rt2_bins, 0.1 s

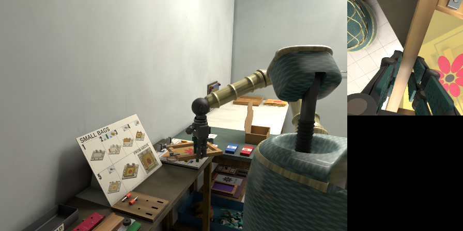R 580 -200 80, -1 1 -100, 89 -45 -1, 22. Camera -181 784 595, 67 -70 -25, -72 -69 -1

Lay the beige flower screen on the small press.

0 136 122 128 128 127 113 255
